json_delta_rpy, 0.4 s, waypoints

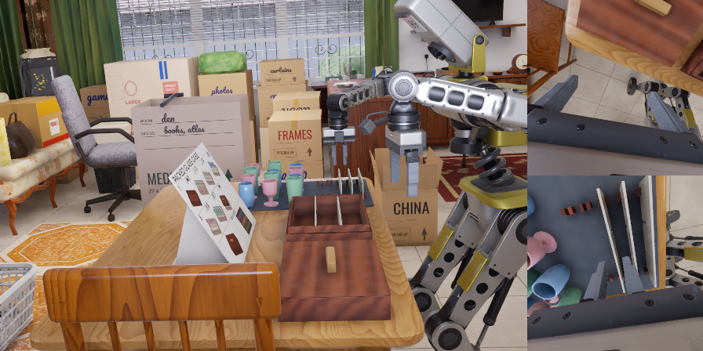R 344 -337 880, 0 0 -100, -98 17 0, 24. L 377 460 1012, 0 0 -100, -3 -100 0, 110. Base. Camera 763 1634 1354, -7 -97 -25, -99 9 -6

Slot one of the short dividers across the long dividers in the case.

{"right": {"position": {"x": 0.4, "y": -1.2, "z": -70.8}}, "left": {"position": {"x": 0.0, "y": 0.0, "z": 0.1}}, "base": {"forward": -0.1, "left": 0.0, "turn_left": 0.0}}
